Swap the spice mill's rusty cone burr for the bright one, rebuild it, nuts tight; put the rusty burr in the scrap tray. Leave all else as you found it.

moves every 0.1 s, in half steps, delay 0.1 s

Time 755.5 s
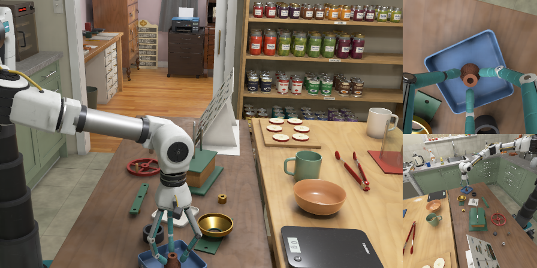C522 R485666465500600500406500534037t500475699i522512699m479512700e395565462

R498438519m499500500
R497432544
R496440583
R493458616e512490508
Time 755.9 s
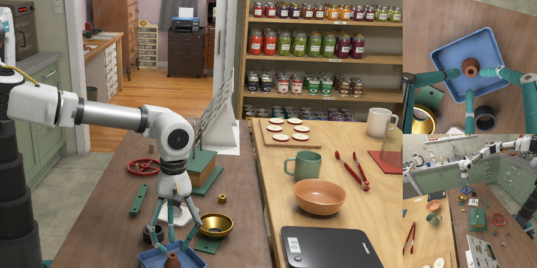C522 R485656469500600500406501534038t500475699i522513699m478512700e394562460

R492474641e522494516
R492488651e532500524
R491496656
R493498653
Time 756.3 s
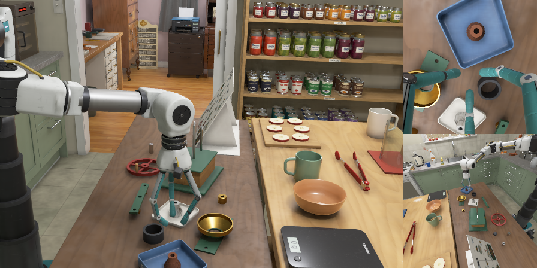C522 R483653495500600499406501534038t500475699i522513699m478512700e398562464

R493496653
R492500643
R492508624e542510542
R494518593
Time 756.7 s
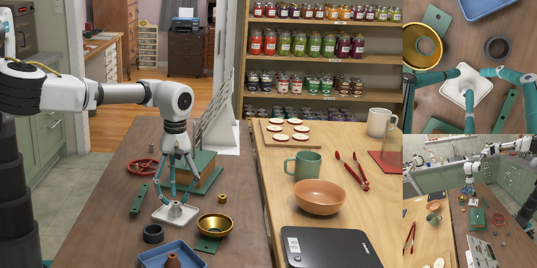C522 R483653517500600499406501534038t500475699i522513699m478512700e406564471

R496524558
R496524528
R496516509
hold
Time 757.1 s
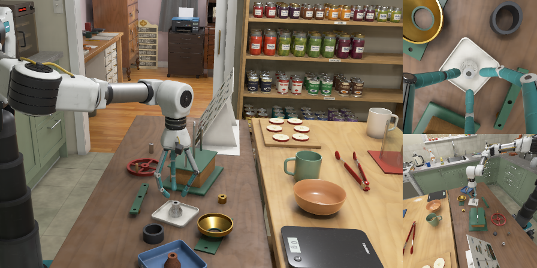C522 R482657527500600499406500534038t500475699i522513699m478512700e409566474

hold
hold
R500506502
R500516502
